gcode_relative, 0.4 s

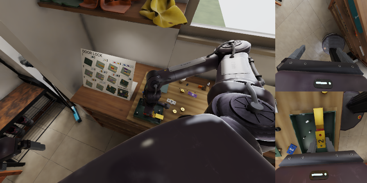R 314 -236 72, 0 0 -100, -65 76 0, 31. L 333 312 264, 0 0 -100, 0 -100 0, 110. Base. Head -30 56. Camera 117 -35 698, 49 -29 -83, -50 -86 0

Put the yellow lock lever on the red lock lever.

T1 G91 G1 X-0.4 Y0.6 Z-1.8 A-0.2 B-0.1 C-0.4 S19.9
T2 G91 G1 X-0.3 Y-0.4 Z0.2
